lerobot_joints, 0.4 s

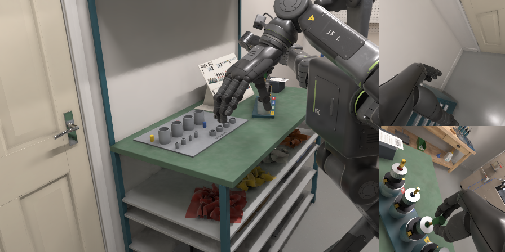R joints 82 101 -72 39 -136 109 -84, -15 -851 214, -6 5 -100, -98 -20 5, 10, tips 15 31 125, 24 57 125, 6 55 125, -11 43 56, -22 42 51. L joints 126 61 -81 111 87 -104 61, 405 290 423, 0 0 -100, -97 -25 0, 96, tips 15 12 123, 21 -106 124, 4 -106 125, -13 -107 122, -28 -104 102. Torso joints 336. Base. Camera 583 973 668, -8 -93 -37, -99 11 -5
{"right_j1.pos": 82.5, "right_j2.pos": 100.9, "right_j3.pos": -72.1, "right_j4.pos": 39.4, "right_j5.pos": -135.9, "right_j6.pos": 108.8, "right_j7.pos": -83.6, "right_grip.pos": 11, "right_thumb_x.pos": 14.6, "right_thumb_y.pos": 30.7, "right_thumb_z.pos": 124.6, "right_index_x.pos": 24.0, "right_index_y.pos": 57.1, "right_index_z.pos": 125.4, "right_middle_x.pos": 6.0, "right_middle_y.pos": 54.9, "right_middle_z.pos": 125.2, "right_ring_x.pos": -10.5, "right_ring_y.pos": 42.7, "right_ring_z.pos": 55.8, "right_little_x.pos": -22.2, "right_little_y.pos": 41.9, "right_little_z.pos": 50.8, "left_j1.pos": 125.7, "left_j2.pos": 60.5, "left_j3.pos": -80.8, "left_j4.pos": 110.8, "left_j5.pos": 86.6, "left_j6.pos": -104.4, "left_j7.pos": 60.7, "left_grip.pos": 100, "left_thumb_x.pos": 15.1, "left_thumb_y.pos": 12.0, "left_thumb_z.pos": 123.1, "left_index_x.pos": 21.1, "left_index_y.pos": -105.7, "left_index_z.pos": 124.2, "left_middle_x.pos": 4.0, "left_middle_y.pos": -106.2, "left_middle_z.pos": 125.3, "left_ring_x.pos": -12.5, "left_ring_y.pos": -106.9, "left_ring_z.pos": 121.5, "left_little_x.pos": -28.1, "left_little_y.pos": -104.4, "left_little_z.pos": 102.2, "t1.pos": 336.4, "forward.pos": 0.0, "left.pos": 0.0, "turn_left.pos": 0.0}

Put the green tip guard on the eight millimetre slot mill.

{"right_j1.pos": 82.7, "right_j2.pos": 101.2, "right_j3.pos": -73.2, "right_j4.pos": 39.7, "right_j5.pos": -134.9, "right_j6.pos": 108.5, "right_j7.pos": -83.1, "right_grip.pos": 0, "right_thumb_x.pos": 13.9, "right_thumb_y.pos": 40.3, "right_thumb_z.pos": 122.2, "right_index_x.pos": 23.2, "right_index_y.pos": 54.0, "right_index_z.pos": 124.3, "right_middle_x.pos": 6.3, "right_middle_y.pos": 49.0, "right_middle_z.pos": 122.3, "right_ring_x.pos": -10.7, "right_ring_y.pos": 42.9, "right_ring_z.pos": 55.4, "right_little_x.pos": -21.8, "right_little_y.pos": 41.9, "right_little_z.pos": 50.9, "left_j1.pos": 125.7, "left_j2.pos": 60.5, "left_j3.pos": -80.8, "left_j4.pos": 110.8, "left_j5.pos": 86.6, "left_j6.pos": -104.4, "left_j7.pos": 60.7, "left_grip.pos": 100, "left_thumb_x.pos": 15.0, "left_thumb_y.pos": 12.0, "left_thumb_z.pos": 123.1, "left_index_x.pos": 21.1, "left_index_y.pos": -105.6, "left_index_z.pos": 124.2, "left_middle_x.pos": 4.0, "left_middle_y.pos": -106.2, "left_middle_z.pos": 125.3, "left_ring_x.pos": -12.6, "left_ring_y.pos": -106.9, "left_ring_z.pos": 121.5, "left_little_x.pos": -28.2, "left_little_y.pos": -104.4, "left_little_z.pos": 102.2, "t1.pos": 336.4, "forward.pos": 0.0, "left.pos": 0.0, "turn_left.pos": 0.0}
